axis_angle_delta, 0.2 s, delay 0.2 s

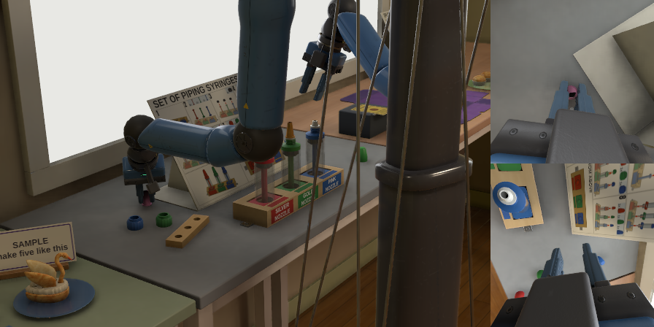R 468 -156 1078, 25 26 -93, 84 42 34, 34. L 497 309 886, 46 -19 -87, -36 -93 1, 16. Base. Camera -1122 954 1554, 82 -47 -33, -50 -86 -3

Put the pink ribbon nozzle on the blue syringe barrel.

right position: 0.0 0.0 0.0
left position: 0.1 0.1 8.0; gripper: 0.0
base: 0.0 0.0 0.0
